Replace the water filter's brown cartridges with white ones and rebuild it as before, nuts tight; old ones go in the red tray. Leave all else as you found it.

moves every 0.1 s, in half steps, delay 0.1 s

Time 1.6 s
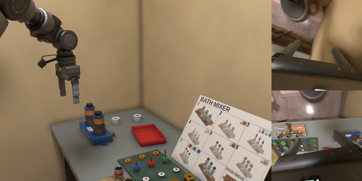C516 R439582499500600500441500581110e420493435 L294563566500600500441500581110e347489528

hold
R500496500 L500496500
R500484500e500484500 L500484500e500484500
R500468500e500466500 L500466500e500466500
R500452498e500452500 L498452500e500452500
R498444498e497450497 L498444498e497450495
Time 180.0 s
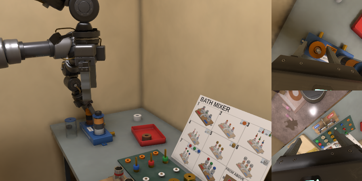C516 R471556428500600500497500600110e419467385 L439639607534589530567500425064e440537543

L498530498e500524502
L498514498e498512502
hold
hold
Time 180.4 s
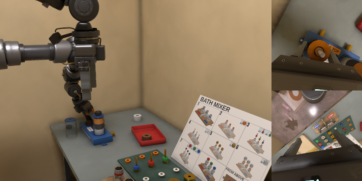C516 R471556428500600500497500600110e418467386 L439645606534589530567500425064e440542544

L500500500
L500500500
L500500500500500498475
hold
L500500500500500500500
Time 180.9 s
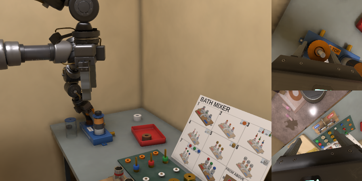C516 R471556428500600500497500600110e418467386 L439645606534589530567500425064e440543544

hold
hold
hold
L498490500500500500494
L498476500
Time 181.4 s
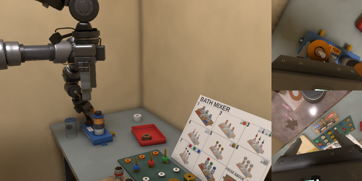C516 R471556428500600500497500600110e418467386 L439645606534589530567500425044e440543544

L500454500
L500428498
L500404498
L500392498
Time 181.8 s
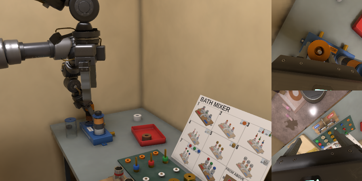C516 R471556428500600500497500600110e418468386 L439637607534589530567500425044e440536543

L502388498
L507386497e490408479
L522402494500498500500e495422466
L541428489500496500500e504448454
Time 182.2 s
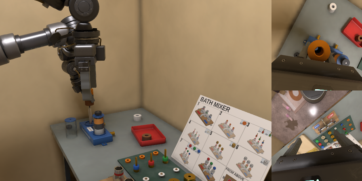C516 R471555428500600500497500600110e418467386 L440614606534589530567500425044e439519540

L565466481500492500500e517484442
L585502477502486500500e527514434
L596532474500484500500e530536437
L598548474500484500500e526544446
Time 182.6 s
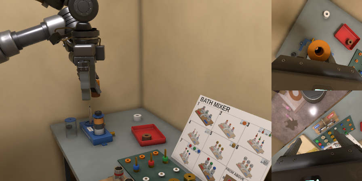C516 R471555428500600500497500600110e418467386 L451606603532589532571500429044e442513529

L596552474500486500500
L594552473500486498500
L594552473502486498500
L594552473502486498500
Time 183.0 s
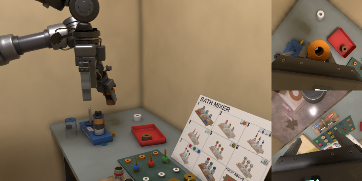C516 R471556428500600500497500600110e418467386 L471616598528589535578500437044e447523520

L594554473500488500500
L594552473500488500500
L591552477500488498500
L587548478500488498500
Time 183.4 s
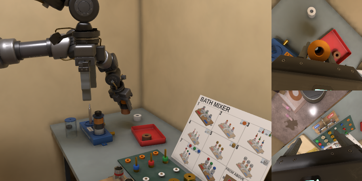C516 R471556428500600500497500600110e418467386 L490627593525589538583500445044e449534517

L572542481500488498500
L555532483500490500500
L535528489
L519530496
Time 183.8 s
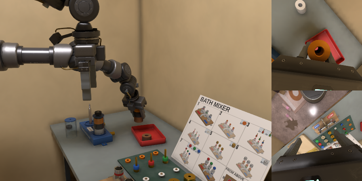C516 R471556428500600500497500600110e418467386 L505636588522589540588500452044e448545522

L509526498500500498500
hold
L500502498
hold
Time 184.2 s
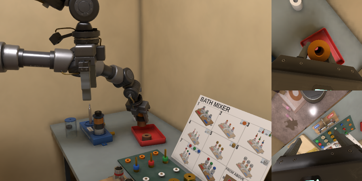C516 R471556428500600500497500600110e418467386 L508641588522589540588500453044e447551525

hold
hold
L500512502e497522505
L502528502e491540512
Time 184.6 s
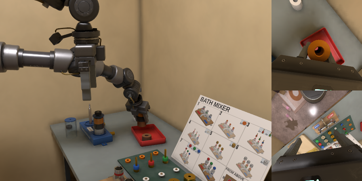C516 R471556428500600500497500600110e418467386 L508641588522589540588500453044e447551525

L500546502
L500552500
L500542500
L500530500
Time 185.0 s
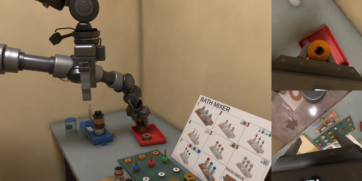C516 R471556428500600500497500600110e419467386 L508649588522589540588500453044e444560528

hold
hold
L500498498
hold
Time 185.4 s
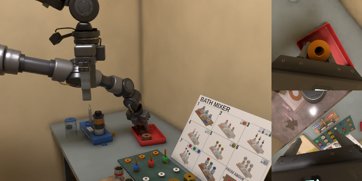C516 R471556428500600500497500600110e419467386 L508653588522589540588500453044e443563530

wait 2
L498500500500500500514
hold
L500498500
hold
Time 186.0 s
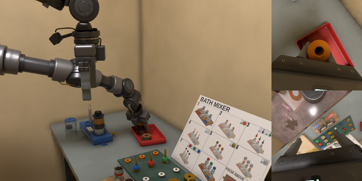C516 R471556428500600500497500600110e419467386 L508653588522589540588500453052e443563530

hold
hold
L500494500
L498480500
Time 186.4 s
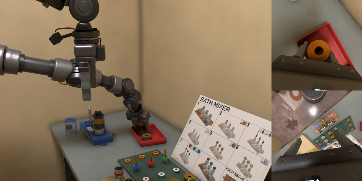C516 R471556428500600500497500600110e419467386 L508653588522589540588500453058e443563530

L498468498
L498462498
L500472498
L500484500
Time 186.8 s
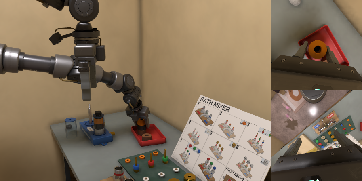C516 R471556428500600500497500600110e419467386 L508647588522589540588500452058e445558527

hold
L500500502
hold
L500500500500500500481
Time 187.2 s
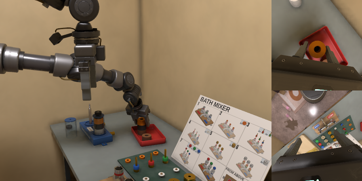C516 R471556428500600500497500600110e419467386 L508646588522589540588500453058e445557527

hold
hold
hold
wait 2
L498490500
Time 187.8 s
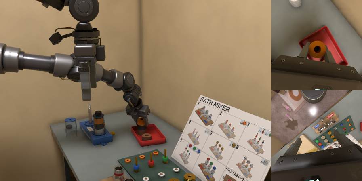C516 R471556428500600500497500600110e419467386 L508646588522589540588500453044e445557527

L498476500
L500462498
L500458498
L500464498
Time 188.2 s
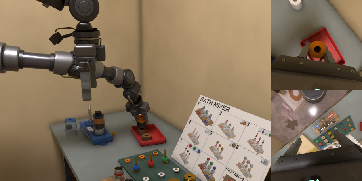C516 R471556428500600500497500600110e419467386 L508641588522589540588500452044e446554525

hold
hold
hold
hold
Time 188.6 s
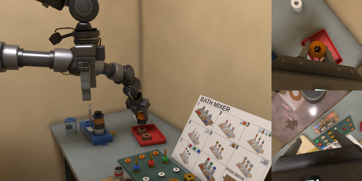C516 R471556428500600500497500600110e419467386 L508637588522589540588500452044e447550524

L498498500 B501500499
B509500493
B524500483
B537499473
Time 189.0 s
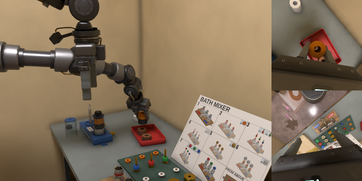C516 R472555427501600500498500600110e420467385 L511637587523589540587499452044e449550523

R517508496 L515508495 B542499468
R516508493 B539499470
B527499480
R485492503 L487492503
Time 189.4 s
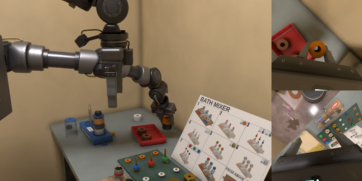C516 R491557414499600500507500600110e431467379 L543639571525589538583501444044e471550514

hold
hold
L471484502
hold
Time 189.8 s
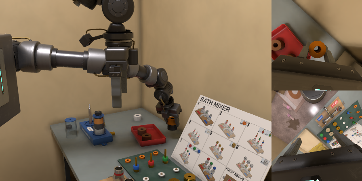C516 R491556414500600500507500600110e431465376 L544638570526589538583500444044e476548509

L497502495
L517514498
hold
hold
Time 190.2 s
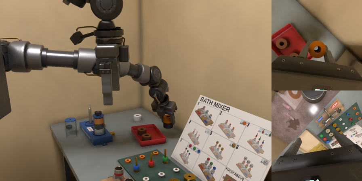C516 R489555414500600500507500600110e432467378 L542637570526589538583500444044e475550512

hold
hold
R484496499 L488490497 B500500500
R500506498
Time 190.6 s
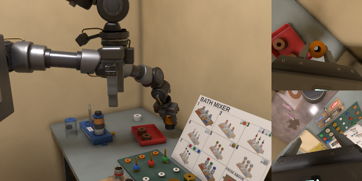C516 R489555415500600500507500600110e433467378 L542637570526589538583500444044e475550512

R511516498e502512500 Le501502496
R510520500e500518500 L508506500e503504495
R500522500e498524502 Le504504493
R492522500e498528502 Le504504493
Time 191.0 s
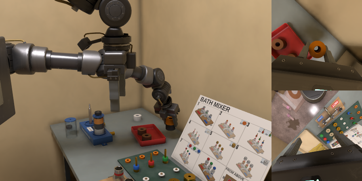C516 R491559414500600500507500600110e434469378 L543638570525589538583500444044e475551512

R492528498e500534500 L494492499e502506490
R498534498e500536500 Le502508490
R504542499e500540500 Le502510492
R504546501e500544500 Le502510492
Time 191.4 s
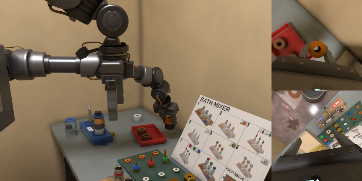C516 R490565414500600500507500600110e433476378 L542637570526589538583500444044e476552510

R500546502e500546500 Le502512492
R496542499e500544500 Le500512492
R496544499e500544500 Le499512494
R498544498e500544500 Le499512496
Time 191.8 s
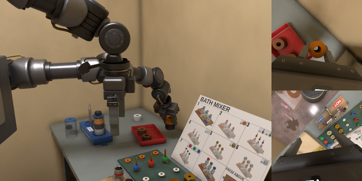C516 R490574414500600500507500600110e434485378 L543637570526589538583500444044e476554508

R500544498e500544500 Le499514496
R500538500e498542500 Le499514496
R500534500e500538500 Le498512498
R498530500e500532502 Le498510498
